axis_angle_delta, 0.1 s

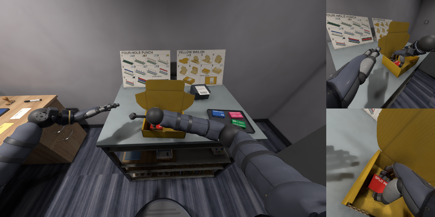R 536 28 883, 0 0 -100, 100 -8 0, 43, tips 16 17 124, 21 75 126, 4 75 125, -12 75 122, -27 72 110. L 467 244 996, -17 -70 -70, -92 37 -15, 29, tips 56 -104 74, 27 -143 97, 4 -154 102, -17 -145 97, -40 -123 85. Base. Head -2 44. Camera 132 -2 1409, 72 -2 -69, -3 -100 0

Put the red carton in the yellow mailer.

right position: 0.0 0.0 0.1; gripper: 2.9; thumb: 0.0 0.6 0.0; index: 0.0 -0.3 0.0; middle: 0.0 -0.2 0.0; ring: 0.0 -0.1 0.0; little: 0.0 0.0 0.0
left position: 0.0 0.0 0.0; gripper: 2.9; thumb: -0.1 0.0 0.0; index: 0.0 0.0 0.0; middle: 0.0 0.1 0.0; ring: 0.0 0.0 0.0; little: 0.0 -0.1 -0.1
base: 0.0 0.0 0.0
